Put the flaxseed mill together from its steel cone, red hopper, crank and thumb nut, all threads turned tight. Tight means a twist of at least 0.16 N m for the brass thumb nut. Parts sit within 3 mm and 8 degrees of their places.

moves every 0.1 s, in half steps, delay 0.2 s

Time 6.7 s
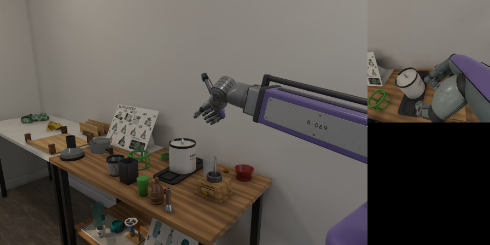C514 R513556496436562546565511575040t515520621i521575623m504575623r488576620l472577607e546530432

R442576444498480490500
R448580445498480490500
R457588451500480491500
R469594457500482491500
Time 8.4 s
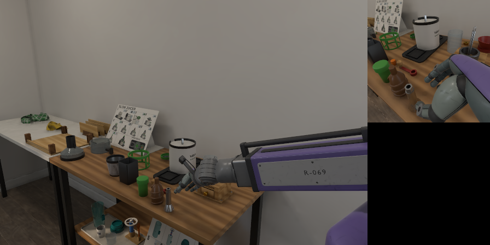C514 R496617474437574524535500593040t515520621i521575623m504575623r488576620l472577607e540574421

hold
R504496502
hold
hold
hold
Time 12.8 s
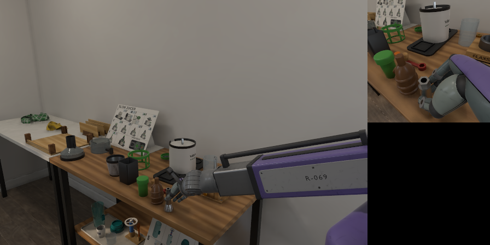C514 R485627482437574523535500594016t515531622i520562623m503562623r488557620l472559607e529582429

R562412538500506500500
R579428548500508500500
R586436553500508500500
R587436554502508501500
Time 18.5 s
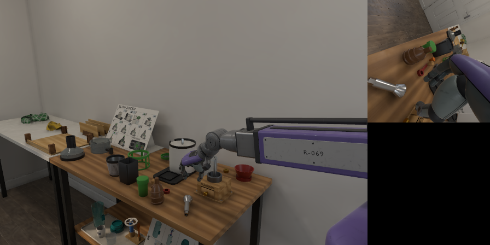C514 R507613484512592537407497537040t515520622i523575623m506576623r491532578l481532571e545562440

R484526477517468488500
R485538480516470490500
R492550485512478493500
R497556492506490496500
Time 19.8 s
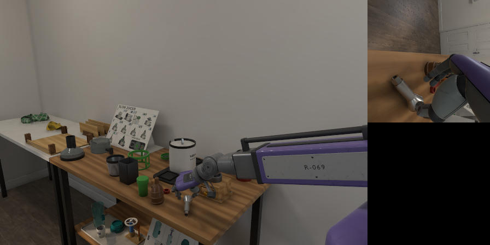C514 R502629479508583556400504508040t515520622i523575623m506576623r491532578l481532571e544577436

R506542511497500505500
R503536508498500504500
R503530508
R502518505
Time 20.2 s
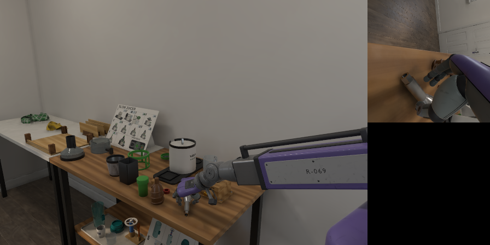C514 R503638481504584554400500508040t515520622i523575623m506576623r491532578l481532571e545586439

hold
hold
Rt500502500i500496500m500498500
Rt500505500i500492500m500494500
Rt500505500
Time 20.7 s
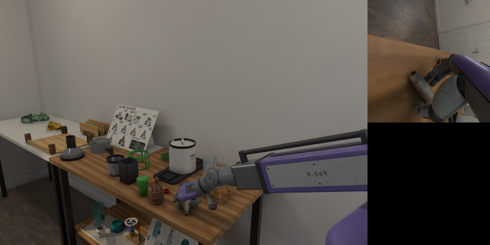C514 R503642482504585553400500508040t515520622i523575623m506576623r491532578l481532571e545588440

Rt500505500i500492500m500494500
Rt500505500i500492500m500494500
Rt500505500i500493499m500494500
Rt500505500i500494499m500494500
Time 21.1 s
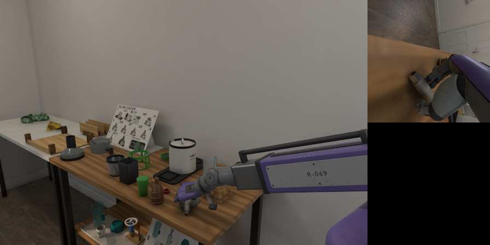C514 R503642482504585553400500508024t515527622i523564623m506567623r491532578l481532571e545588440

Rt500505500i501500500m500494500
Rt500500499i500501500m500494499
Rt500507497i499497499m500497498
Rt502519493i498490498m499492496r500499497l502500497
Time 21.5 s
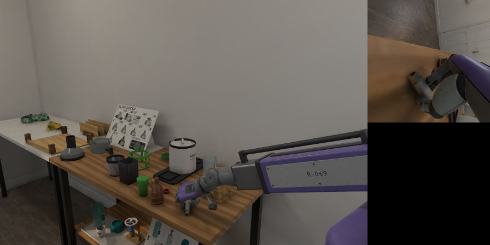C514 R503642482504585553400500508018t515529623i524562623m506562624r491532578l481532571e545588440

Rt503529488i498486496m499487494r500499496l502499496
Rt503531487i498485496m499485493r500499496
Rt503530487r500499496l502499496
Rr500499496l502500496
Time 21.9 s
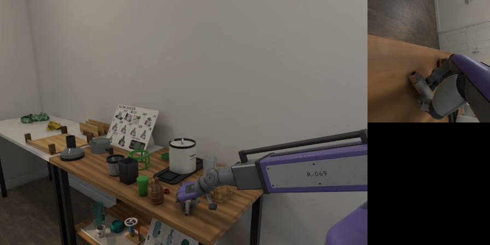C514 R503642482504585553400500508015t515531622i524561623m506561623r491531575l482532567e545588440

Rr500499496l501500496
Rt504531486r500499496l501500496
Rm499487494r500499496l501500496
R502482501496502500500i498488496r500499496l501500496
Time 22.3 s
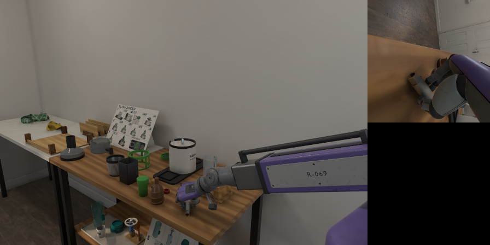C514 R503642482504585553400500508015t515530622i524559622m506560622r492530571l483531562e545588440

R502452501490506502500r500499496
R501418503483508503500r500500496l500500498
R503396504479510503500
R504384506474512503500
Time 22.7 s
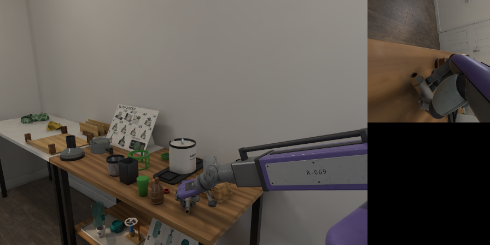C514 R503636482504587549401499510015t515530622i524559622m506561622r492528567l483531558e545580441

R506380507471514504500i497488496r500500497
R508390511468516507500
R514404518467516509500
R519424525466516511500
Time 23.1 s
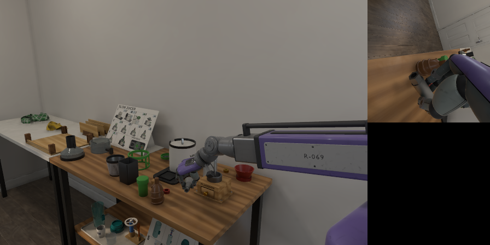C514 R503613482505595531402499519015t515530622i523560622m506561622r492528564l483531556e545558448

R524446529465516513500
R528464531465518513500
R531474532467518513500
R530478534467516513500
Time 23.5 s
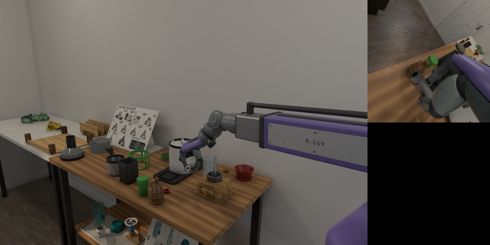C514 R507600486500600507405498531015t515531622i523560622m505561623r492528564l483531556e550548459

R530482534467516513500
R532484535466518515500
R533484533466518515500
R534484531467516513500
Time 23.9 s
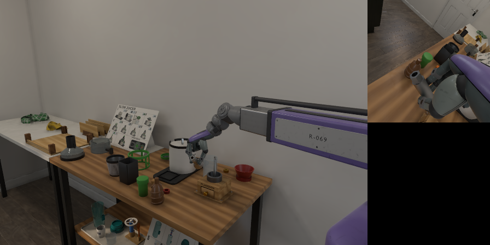C514 R512596493489598484410498543015t515531622i523560622m505561623r492528564l483531556e558547472

R532482530468516516500
R534482531469516519500
R534484531471516520500
R532486530472516522500
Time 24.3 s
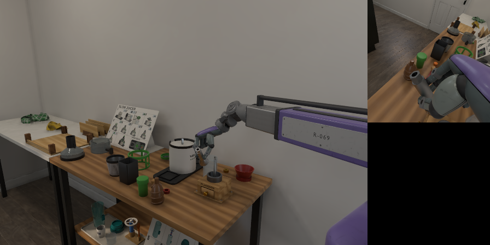C514 R518593499475590463416499554015t515531622i523560622m505561623r492528564l483531556e568549483

R532484530474516523500t502530486
R535484529474518523500
R535486529473518525500
R533486529473516525500
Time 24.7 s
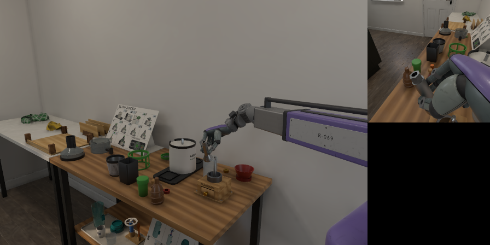C514 R524589505457576451423498564015t514531622i523560622m505561623r492528564l483531556e578553491

R533486529474516523500
R532488526474516523500
R528488524476516522500
R524498520481512518500
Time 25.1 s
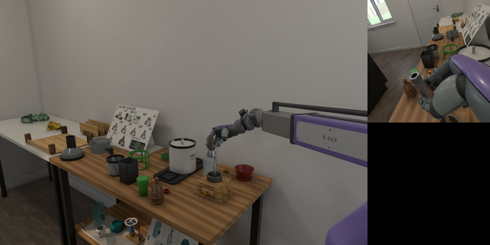C514 R530586511439556444432499573015t513531622i523560622m505561623r492528564l483531556e588559496

R516516512486508511500
R508520506493504506500
hold
R501502498t505530486
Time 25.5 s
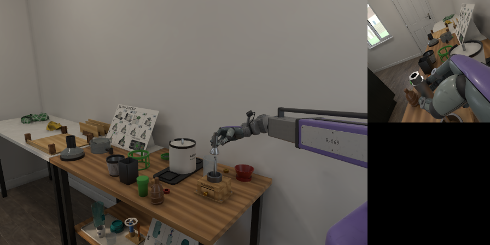C514 R534587514429542443438501578015t513531622i523560622m505561623r492528564l483531556e593566498

hold
hold
hold
hold
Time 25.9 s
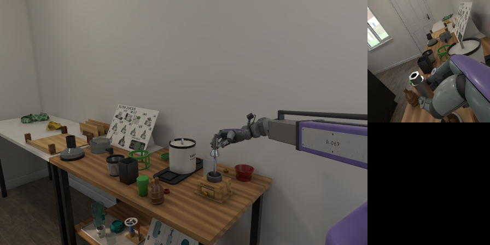C514 R534588514429542443438501578015t514531622i523560622m505561623r492528564l483531556e593566498

R501496498
hold
hold
R501496498
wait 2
R501500498503500495500
R501504498503500488500
R502508496502500490500
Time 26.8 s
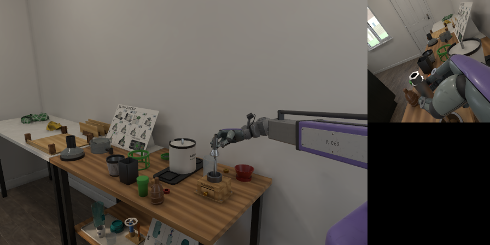C514 R534588514430543443438501578015t514531622i523560622m505561623r492528564l483531556e592566498

R502510496
R501512498501500498500
R503512499
R503508499
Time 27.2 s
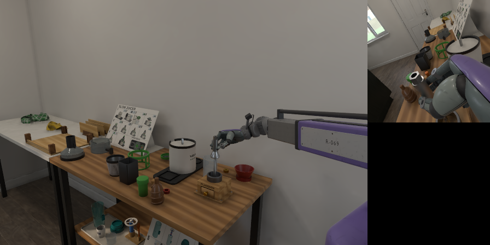C514 R534591514432547444438503578015t514531622i523560622m505561623r492528564l483531556e592566497

hold
hold
hold
R501512498
R501530498
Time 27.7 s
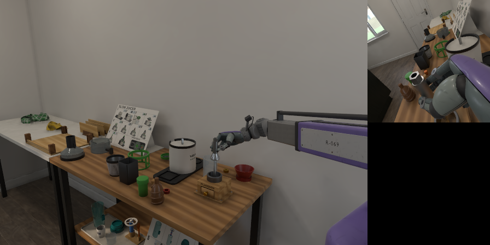C514 R534592514432547444438504578015t514531622i523560622m505561623r492528564l483531556e592567497

R501546498t506530486i498486496
R503554499
R503562499
R501566498
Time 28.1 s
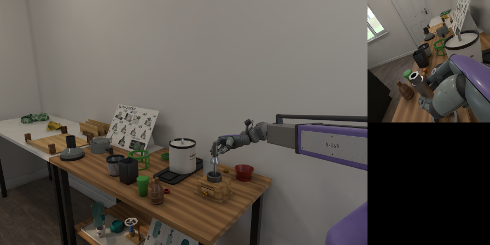C514 R534600514432547444438503578015t514531622i523560622m505561623r492528564l483531556e592574497

R501558498
R501546498
R501534498
R501522498
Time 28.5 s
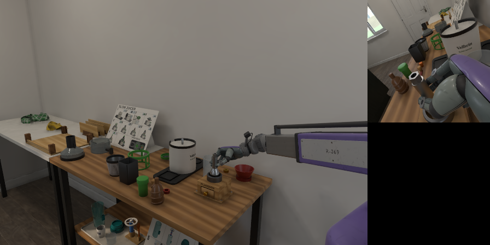C514 R534613514432547444438503578015t514531622i523560622m505561623r492528564l483531556e591585498

R503512499
hold
hold
R501500498t503523490i499490497m500490495r500500499
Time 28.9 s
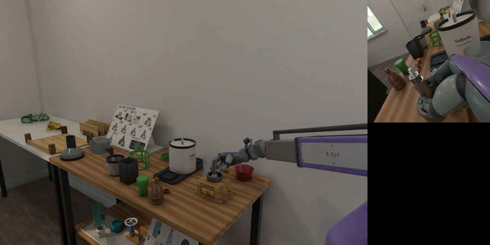C514 R534617514432547444438503578015t515530622i523560622m506561622r492528564l483531556e591588498

Rt501508498i500497500m500496499
Rt500499500i500501500m500501500r499500500
Rr499500500
Ri499501500m500501500r500500499
R503494499t500500499m500501500r500500499
R515476509t500497500i500503500m500503500
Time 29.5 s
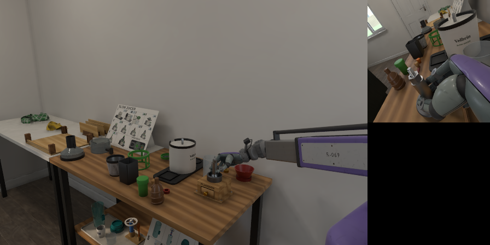C514 R534617514432547444438504578019t515528622i523562623m506563623r492528564l483531556e591588498

R530454521t500494499i500509500m500507499r500500503l500500504
R541442530500506500500t500493500i501515500m500509500r500499505l500500505
R546446530501512498500t500492500i501512500m500510500r500502508l500501510
R542468524502522496500t500492500i501509500m500511500r500501506l500500506
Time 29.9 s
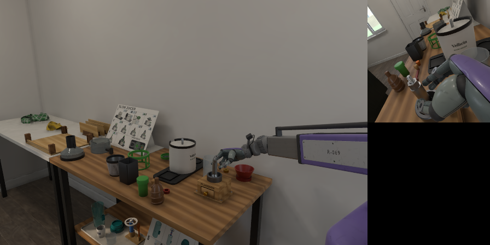C514 R539610518431547445439504579032t515523622i523571623m506570623r492528567l483531559e596582501

R536492517503532495500t500491500i500508500m500511500l500500503
R532506513503538495500t500490500i500509500m500511500r499501503l500500504
R533508511503538493500t500489500i500510499m500511500
R531508510503538493500t500489500i500510499m500511500r500501503
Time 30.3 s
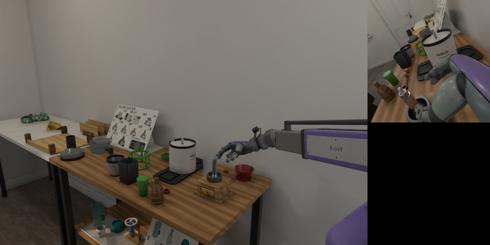C514 R546607523423550460456504590056t515513622i524583623m506584623r492529574l482531566e602577495

R531508510503538493500t500489500i500510498m500511500r500501502l500501502
R530508512502538492500t500489500i500510498m500511500l500501502
R530508512502538492500t500489500i500510497m500511500l500501502
R530508512503538493500t500491500l500501502
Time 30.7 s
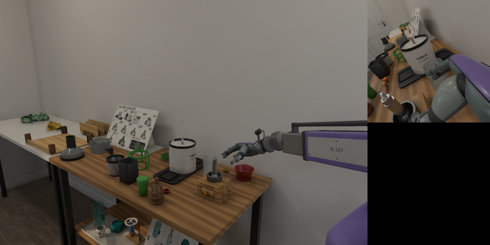C514 R553609526418555482482505598083t515499622i524596621m506598623r491531578l482531569e604576484

R528510511503538493500
R528510511502538492500
R528510511502538492500i500501500
R528508511502538492500
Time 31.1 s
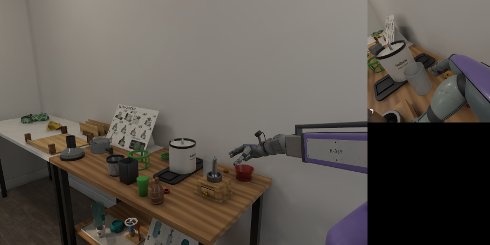C514 R559611530420559505509503600093t515490622i524603619m506605623r491531578l482532570e602576476

R527508513499538493500
R527510513497538492500
R527510513497540492500
R525508512497538492500
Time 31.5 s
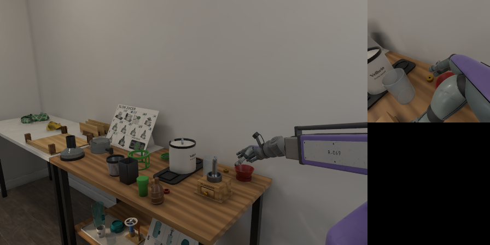C514 R565613533427563525535503594093t515490622i524603619m506605623r491531578l482532570e599576470

R525506514496538494500
R526508514496538494500
R526508514497538492500
R526508514497538492500
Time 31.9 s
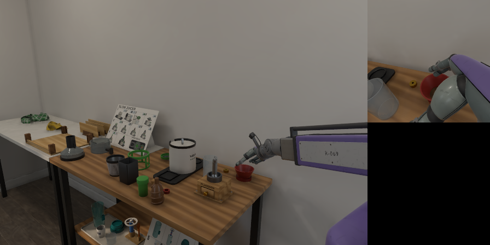C514 R571615536438567541558504581093t515490622i524603619m506605623r491531578l482532570e593576468

R526506516497540492500
R526506516497538492500
R524506515496536494500
R521506512498530495500
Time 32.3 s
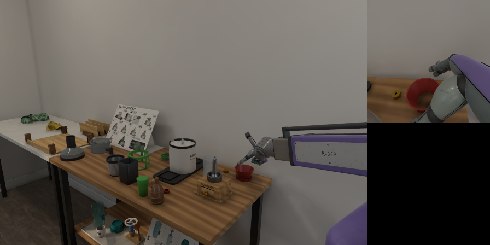C514 R577617540455571554578502563093t515490622i524603619m506605623r491531578l482532570e587576471

R515506509500522496500
R509502504499512497500
hold
hold
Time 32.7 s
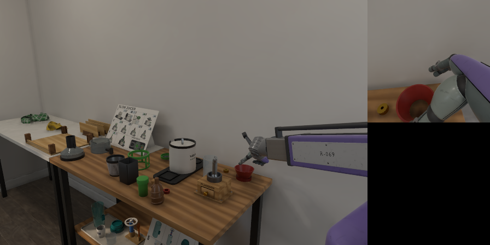C514 R580618542466573559587500550093t515490622i524603619m506605623r491531578l482532570e583577474

R500500500
hold
hold
hold
R501500498
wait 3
Rt500499500i500502499
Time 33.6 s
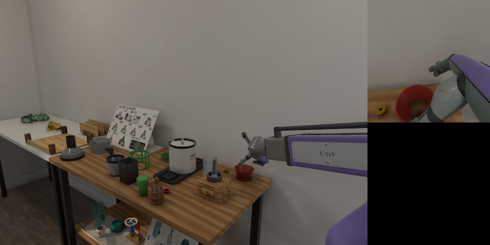C514 R580619542466573559587500549093t515490622i524603619m506605623r491531578l482532570e582577474

Rt501493499i500509496m500505498r499502504l500501502
Rt500483494i499517490m499515492r497522527l498508516
Rt500479487i498521485m499522485r494559536l491536532
Rt502481485i498517485m498521483r496588518l486573519
Rt500489488i498510489m499512488r499576495l488576494
Rm499505494l493552477
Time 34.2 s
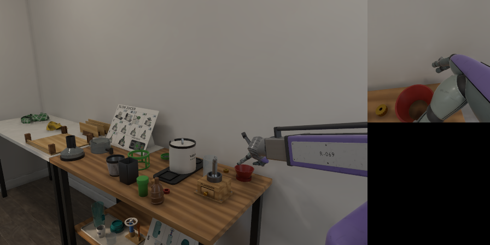C514 R580619542466573559587500549093t515471614i522624607m505624612r487570613l475553598e582577474

Ri500502498r501517489l500520484
Rl502508491
R497510507t500503502i500496504m500496504r500496504l504498502
R489528519t500507504i500492507m500493507r500491508l504494507
